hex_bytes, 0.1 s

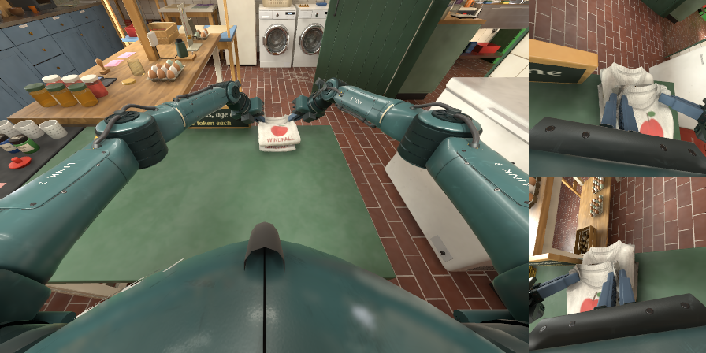R 110 392 630, -48 74 48, 88 40 26, 7. L -16 395 625, 46 74 49, 89 -40 -24, 6. Base. Head 0 50. Camera 462, 0 77 64, 100 0 0

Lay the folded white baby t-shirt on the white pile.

800800800800800800EFF7FD7F07FF800800800F04800800800800800
